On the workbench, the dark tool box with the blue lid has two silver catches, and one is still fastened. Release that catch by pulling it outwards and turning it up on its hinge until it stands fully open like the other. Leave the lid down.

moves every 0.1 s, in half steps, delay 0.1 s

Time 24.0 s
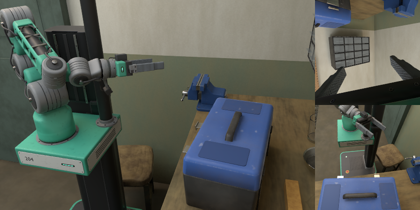C528 R494597503594507534465520591110e371557524

hold
R500502497493496501500
R500504494482492501500
R500508492467486501500
R499512487455480502500
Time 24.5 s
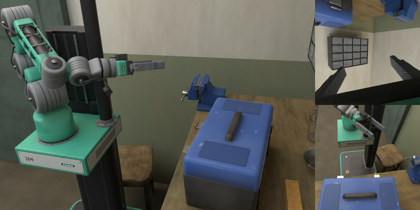C528 R494597502592512538460531586110e373556523

R499516482443476501500
R499520479435472501500
R499520476431470500500
R499520473431470500460
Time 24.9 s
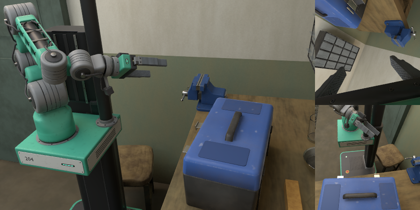C528 R494601498583532545446564555110e379553517

R499522467431470497460
R500522465431468497460
R501522460431468497464
R501524458431468497500
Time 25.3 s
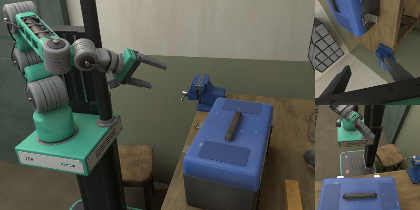C528 R494606491574553542441580504074e381552512

R501526452432470495500
R503526445432472495500
R503528436431472497500
R505532429432474498500
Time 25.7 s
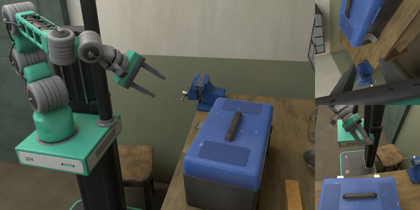C528 R494612479568568527448571453056e380553511

R505536418433480502500
R507538408438484507500
R506540398440488510500
R509546390442492511500
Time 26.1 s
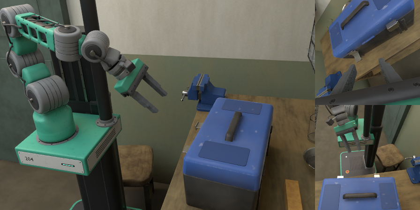C528 R496620461563578504455540420056e379555509

R507542394445494511500
R505534410450494509500
R505524432460496505500
R504516455469496502500
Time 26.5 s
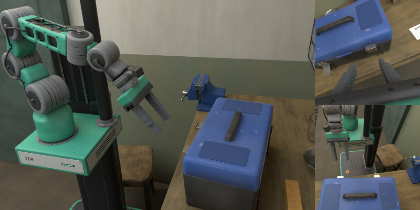C528 R497627442558579480458508410056e381556505

R502510473482498501500
R500504489492500500500
hold
hold
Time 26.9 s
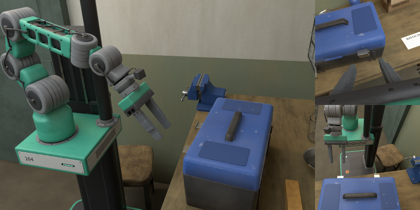C528 R497628438558577474459500409056e381556505

R503502500
R520516498
R538534497
R551552493501498499500
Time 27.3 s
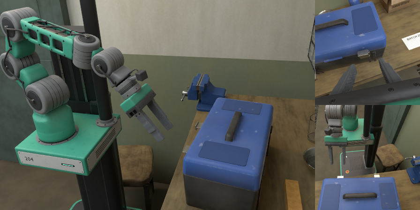C528 R501632438557578474459500409056e384556502

R554554490500498497500
R547550489
R534538490
R520524492
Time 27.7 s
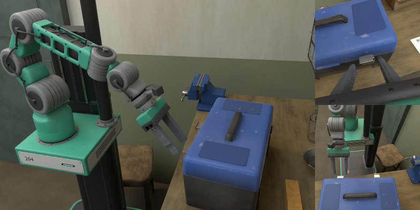C528 R511642436558577475460500408056e395557496

R511514495
R506506497
hold
hold
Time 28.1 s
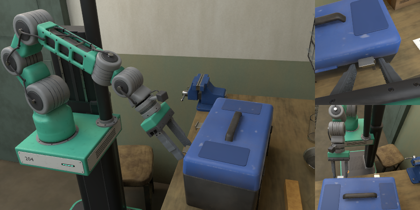C528 R512644435559577474460500408056e397557495

R500500500500500500468
R500500500
hold
hold
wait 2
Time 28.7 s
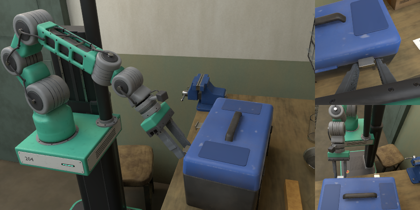C528 R512644435559577475460500408036e397557495

hold
hold
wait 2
R497504500496500493500
R497506500493500484500
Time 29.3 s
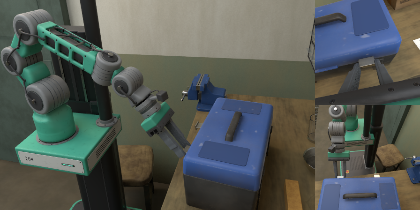C528 R512644435560576474460500408036e396557495

R493508501489500477500
R491510503489500474500
R487512504491500476500
R486512505492500480506
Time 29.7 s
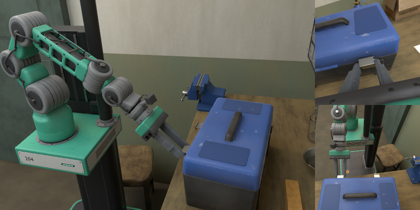C528 R511645436573560468460500408036e390559498

R483514505495500486500
R481516507497500491500
R483518505
R483522505
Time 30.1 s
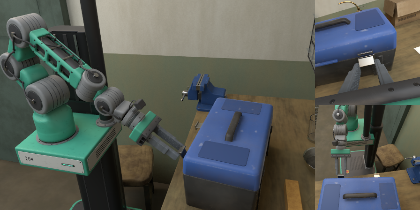C528 R508647437578553466460500408036e387561500

R483528505
R487532504
R491532503
R496532501
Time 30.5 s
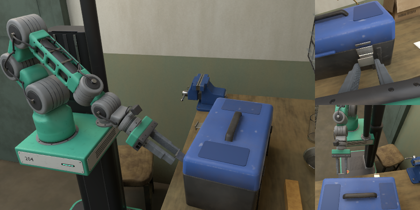C528 R505653438578553467460500408036e388561500

R499530499
R503526497
R503520497
R504516496
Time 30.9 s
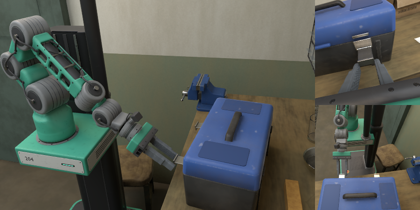C528 R505658438578553466460500408036e391562498

R503512497
R503508497
hold
hold
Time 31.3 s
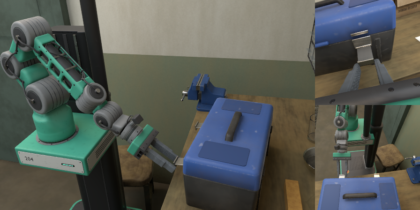C528 R506659438578553466460500408036e392563497

R501506499501502501520
hold
R501506499501500501500
hold
hold
